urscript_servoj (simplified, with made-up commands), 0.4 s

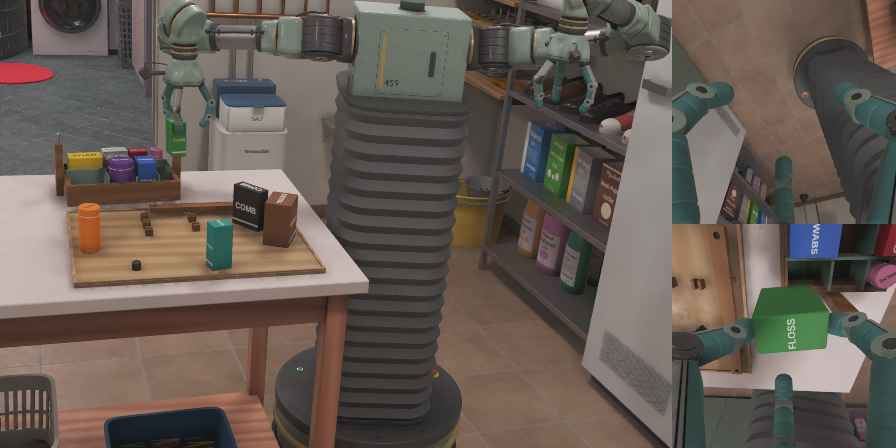R joints 111 111 -92 124 -138 138 -26, 209 -533 1073, 0 1 -100, -97 23 0, 65, tips 0 -33 147, 38 24 148, -38 22 146. L joints 112 58 -79 119 -119 141 -58, 368 286 1214, 0 0 -100, 34 -94 0, 92, tips 0 53 146, 47 -27 147, -46 -27 147. Torso joints 433. Base. Camera 2235 -373 1648, -92 10 -37, 7 99 8
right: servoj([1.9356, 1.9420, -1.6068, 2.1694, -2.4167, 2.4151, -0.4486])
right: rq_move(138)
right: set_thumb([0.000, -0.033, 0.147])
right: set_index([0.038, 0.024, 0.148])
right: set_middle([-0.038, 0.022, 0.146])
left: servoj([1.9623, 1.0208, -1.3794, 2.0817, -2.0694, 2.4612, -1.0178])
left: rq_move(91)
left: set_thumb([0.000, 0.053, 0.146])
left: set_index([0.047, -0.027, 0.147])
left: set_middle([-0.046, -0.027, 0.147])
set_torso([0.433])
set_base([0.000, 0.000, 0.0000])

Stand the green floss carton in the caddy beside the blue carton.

right: servoj([1.8318, 2.0339, -1.5668, 2.1335, -2.3898, 2.3103, -0.5311])
right: rq_move(165)
right: set_thumb([0.000, -0.029, 0.146])
right: set_index([0.034, 0.019, 0.147])
right: set_middle([-0.038, 0.021, 0.146])
left: servoj([1.9662, 1.0179, -1.3828, 2.0754, -2.0714, 2.4640, -1.0234])
left: set_middle([-0.047, -0.027, 0.147])
set_torso([0.432])
set_base([0.000, 0.000, -0.0001])
